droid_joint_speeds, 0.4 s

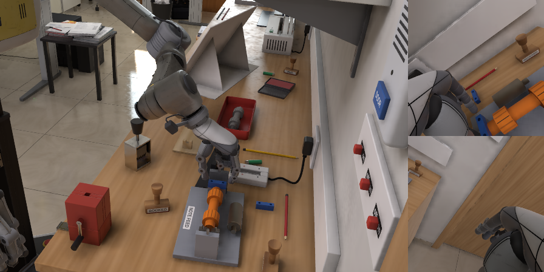R joints 7 47 4 131 41 -93 28, 526 -424 230, 0 0 -100, 100 0 0, 104, tips 9 -10 133, 25 112 135, 7 113 135, -11 113 131. L joints 50 26 -67 91 19 -87 90, 688 66 88, 0 0 -100, -95 -31 0, 29, tips 13 -20 135, 15 -84 136, 7 -47 81, -11 -43 72. Torso joints 889. Base. Camera 988 -705 690, -35 79 -51, 90 44 6

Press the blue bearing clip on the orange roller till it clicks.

[0.00, 0.00, 0.00, 0.00, 0.00, 0.00, 0.00, 0.00, 0.000, 0.000, 0.000, 0.000, 0.000, 0.000, 0.000, 0.000, 0.000, 0.000, 0.000, 0.000, 0.01, 0.01, -0.01, 0.01, 0.01, 0.00, 0.01, 0.69, 0.002, 0.000, 0.000, 0.003, 0.005, 0.000, 0.000, 0.000, 0.000, 0.000, 0.000, 0.000, 0.001, 0.000, 0.000, 0.000]
